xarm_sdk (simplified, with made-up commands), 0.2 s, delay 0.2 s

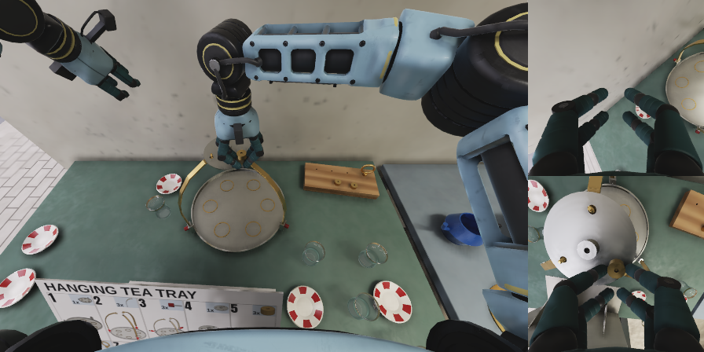R 440 53 300, 0 0 -100, 16 -99 0, 22, tips 18 -18 131, 19 20 132, -19 8 129, -19 -11 129. L 579 327 409, 64 0 -77, -54 -71 -45, 21, tips 19 18 131, 19 -18 131, -19 -18 131, -19 18 131. Base. Head 0 52. Camera 129 2 635, 61 0 -79, 0 -100 0
right.set_servo_cartesian([439.9, 52.9, 300.2, 180.0, 0.1, 9.1])
right.set_gripper_position(165)
right.move_thumb(18.0, -18.3, 131.4)
right.move_index(18.6, 19.6, 131.5)
right.move_middle(-18.6, 8.3, 128.9)
right.move_ring(-18.6, -10.6, 128.8)
left.set_servo_cartesian([579.1, 327.4, 408.8, -149.4, -26.9, -52.5])
left.set_gripper_position(156)
left.move_thumb(19.1, 18.5, 131.0)
left.move_index(18.6, -18.2, 131.2)
left.move_middle(-18.6, -18.3, 130.6)
left.move_ring(-18.6, 17.6, 130.8)
base.move(0.0, 0.0, 0.0)
head.move(0.0, 52.1)

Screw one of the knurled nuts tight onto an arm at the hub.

right.set_servo_cartesian([451.1, 38.5, 300.4, 179.9, 0.2, 66.9])
right.set_gripper_position(242)
right.move_thumb(18.0, -24.3, 131.4)
right.move_index(18.6, 23.2, 131.1)
right.move_middle(-18.6, 22.4, 130.4)
right.move_ring(-18.6, -21.3, 131.2)
left.set_servo_cartesian([579.3, 327.4, 408.7, -149.4, -26.8, -52.5])
left.set_gripper_position(157)
left.move_thumb(19.1, 18.6, 131.1)
left.move_index(18.6, -18.9, 131.3)
left.move_middle(-18.6, -18.9, 130.6)
left.move_ring(-18.6, 17.6, 130.9)
base.move(-0.1, -0.1, 0.0)
